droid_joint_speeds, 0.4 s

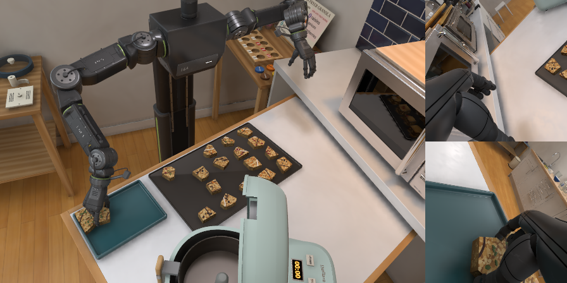R joints 72 84 -98 92 45 -49 79, 466 -566 28, 0 -1 -100, 69 -72 1, 39, tips 13 4 105, 13 74 106, 5 38 54, -8 36 48, -18 35 44. L joints 152 86 -127 136 83 -80 51, 401 298 297, 0 -1 -100, -100 0 0, 81, tips 13 10 103, 18 -89 104, 3 -90 105, -11 -90 102, -24 -88 86. Torso joints 900. Base. Camera 1141 -608 991, -58 40 -71, 53 85 5

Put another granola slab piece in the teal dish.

[0.07, 0.17, 0.08, 0.19, 0.17, 0.09, -0.49, 0.50, 0.000, 0.000, 0.000, 0.000, 0.003, 0.000, 0.000, -0.001, 0.016, 0.001, -0.006, 0.010, 0.002, -0.005, 0.008, 0.00, 0.00, 0.00, 0.00, 0.00, 0.00, 0.00, 0.00, 0.000, 0.000, 0.000, 0.000, 0.000, 0.000, 0.000, 0.000, 0.000, 0.000, 0.000, 0.000, 0.000, 0.000, 0.000, 0.000, 0.000, 0.000, 0.000]
